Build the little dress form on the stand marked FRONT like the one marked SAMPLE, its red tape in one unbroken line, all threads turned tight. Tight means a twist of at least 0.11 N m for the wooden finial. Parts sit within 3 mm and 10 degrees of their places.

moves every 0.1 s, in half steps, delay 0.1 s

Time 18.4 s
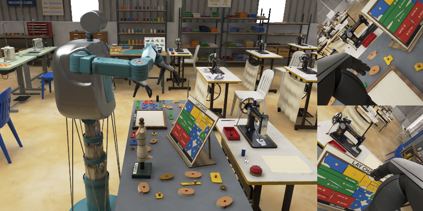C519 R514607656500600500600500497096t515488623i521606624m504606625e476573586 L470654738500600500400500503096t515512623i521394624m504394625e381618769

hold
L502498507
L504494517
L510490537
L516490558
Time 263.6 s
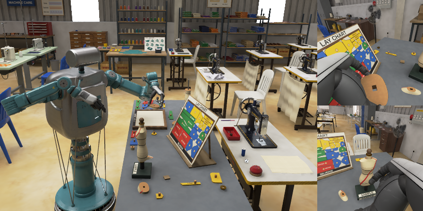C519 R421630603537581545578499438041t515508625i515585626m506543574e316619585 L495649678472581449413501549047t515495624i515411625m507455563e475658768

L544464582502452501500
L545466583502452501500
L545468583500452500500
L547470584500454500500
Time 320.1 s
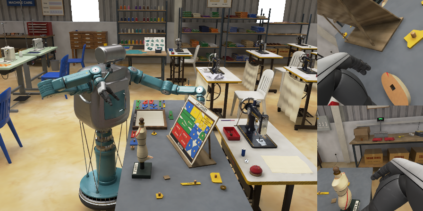C519 R438624620569570482478497402063t515494625i515600626m506544574e345610629 L574699737500600500510500599096t516512623i524394624m507394625e517653791

L482514503
L477518502
L477526502
L483528501
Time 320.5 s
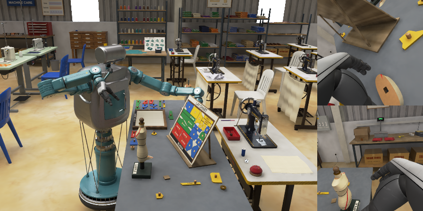C519 R438624620569570482478497402063t515494625i515600626m506544574e345610629 L570702737500600500510500600096t516512623i524394624m507394625e515656795

L490530502
L497528500
L498522499
L500516500
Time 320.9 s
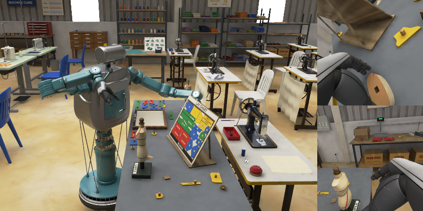C519 R438624620569570482478497402063t515494625i515600626m506544574e345610629 L569708737500600500510500599096t516512623i524394624m507394625e514660796

L500508500
hold
hold
Lt500490502i500506502m500505500
Li500511502m500511500
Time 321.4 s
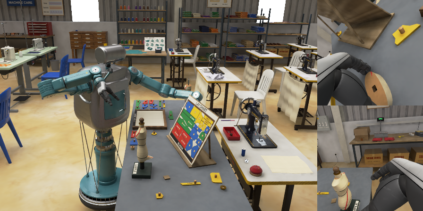C519 R438624620569570482478497402063t515494625i515600626m506544574e345610629 L568710737500600500510500599096t516512623i524394624m507394625e513660796

Li500508501
Lt499498500i500501500m500505500
Lt500497501i500497500m500499500
Lt500494501i500500501m500501500
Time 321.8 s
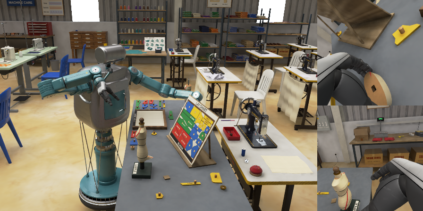C519 R438624620569570482478497402063t515494625i515600626m506544574e345610629 L568710737500600500510500599088t515505624i524401626m506403625e513660796

Lm500501500
Lm500502500
Lt500497500m500503500
hold
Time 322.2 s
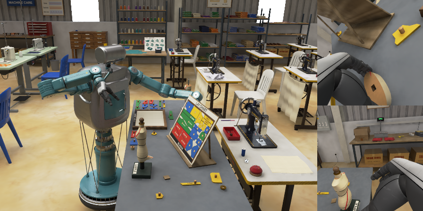C519 R438624620569570482478497402063t515494625i515600626m506544574e345610629 L568710737500600500510500599087t515503625i524400626m506401625e513660796

hold
L500498500t500496501
L500494500
L500488500
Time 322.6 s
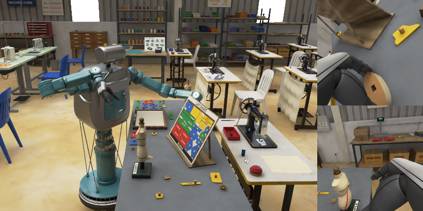C519 R438624620569570482478497402063t515494625i515600626m506544574e345610629 L568710737500600500510500599087t516503625i524400626m506402625e513660796

L500482500
L500470503
L501454508
L503436518
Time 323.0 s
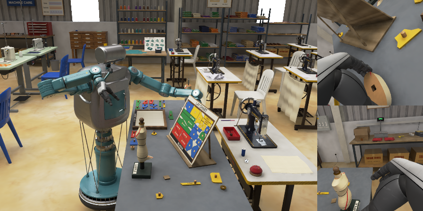C519 R438624620569570482478497402063t515494625i515600626m506544574e345610629 L568705738500600500510500599087t516503625i524400626m506402625e514659797

L505424528
L508414541
L510408550
L510404559
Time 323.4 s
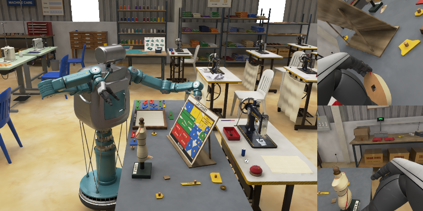C519 R438624620569570482478497402063t515494625i515600626m506544574e345610629 L570688744500600500510500600087t516503625i524400626m506402625e515654802

L511406564502498501500
L510408566
L510410566502496501500
L510410569500496500500
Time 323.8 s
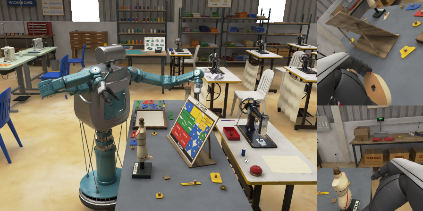C519 R438624620569570482478497402063t515494625i515600626m506544574e345610629 L572668758500600501509499600087t516503625i524400626m506402625e517645808

L509410570500496500500
L506412570500496500500
L504414572502496501500
L499418575502494501500e499434526
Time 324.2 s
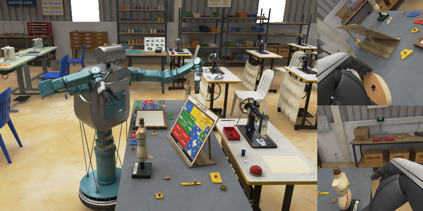C519 R438624620569570482478497402063t515494625i515600626m506544574e345610629 L574649773500600500505500600087t516503625i524400626m506402625e519635812

L495424580500494500500e493434536
L490434586500494500500e486448535
L484444586500494500500e485456537
L480462583503494500500e477470546
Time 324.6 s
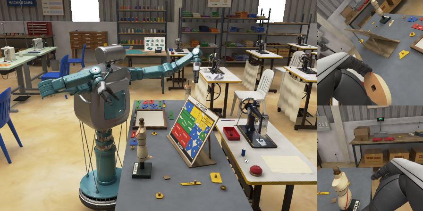C519 R438624620569570482478497402063t515494625i515600626m506544574e345610628 L572633790500600500501500600087t516503625i524400626m506402625e517622818

L478474576501496498500e474476552
L481488563500496500500e475486547
L483496551e480496536
L488504532e486502522
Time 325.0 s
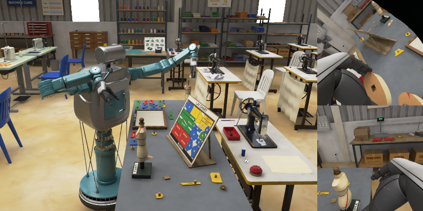C519 R438624620569570482478497402063t515494625i515600626m506544574e345610629 L568629805500600500498500600087t516503625i524400626m506402625e512617828

L493506518e491504516
Le494502510
hold
hold
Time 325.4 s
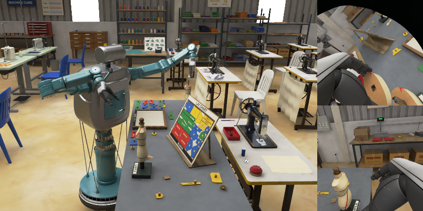C519 R438624620569570482478497402063t515494625i515600626m506544574e345610629 L567630809500600500498500600087t516503625i524400626m506402625e510617832

L500500500
hold
L497502503
L495504509499500502500
L491508516500500503500
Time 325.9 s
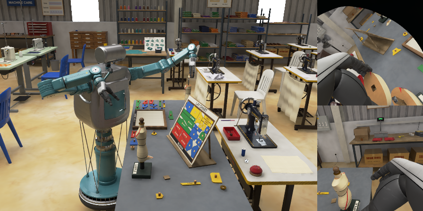C519 R438624620569570482478497402063t515494625i515600626m506544574e345610629 L566630809500600500498500600087t516503625i524400626m506402625e510617832

L489510519499502504500
L488512521499502504500
L488514521499502504500
L490512515500502503500
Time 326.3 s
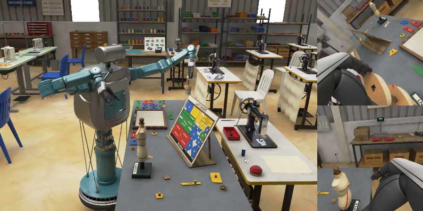C519 R438624620569570482478497402063t515494625i515600626m506544574e345610629 L564632814497600500499500600087t516503625i524400626m506402625e509618834

Re499500502 L494508508500502503500e491496511
L497508503
L499508502
L500512500
